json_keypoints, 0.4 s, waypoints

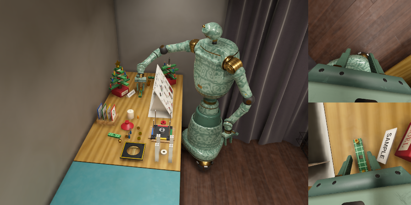R 559 -385 832, 22 37 -90, 87 -50 0, 45. L 24 339 496, -5 19 -98, 100 2 -4, 54. Base. Camera 1319 1329 1954, -39 -73 -56, -88 47 0
{"right": {"points": [533.1, -429.4, 940.1, 531.1, -368.3, 831.8, 587.6, -400.7, 832.1]}, "left": {"points": [30.1, 316.1, 613.6, 61.2, 339.9, 494.3, -12.5, 338.6, 497.6]}, "base": [0.0, 0.0, 0.000]}

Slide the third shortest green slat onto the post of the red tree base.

{"right": {"points": [533.9, -428.4, 907.3, 531.9, -367.3, 799.1, 588.4, -399.7, 799.3]}, "left": {"points": [30.1, 316.0, 613.5, 61.3, 339.8, 494.2, -12.4, 338.5, 497.6]}, "base": [-0.1, 0.0, 0.000]}
